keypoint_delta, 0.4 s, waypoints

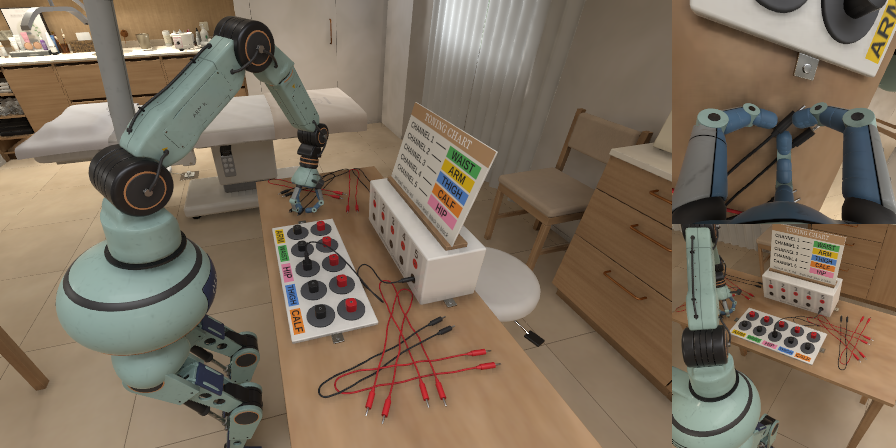R -126 608 945, -19 93 -31, -98 -19 3, 19, tips 0 -17 131, 17 9 131, -15 9 132. Base. Camera 612, -1 57 82, 100 2 0

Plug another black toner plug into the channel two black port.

R503492505487497499511502499t500504498i494496497m506497496 B500500500
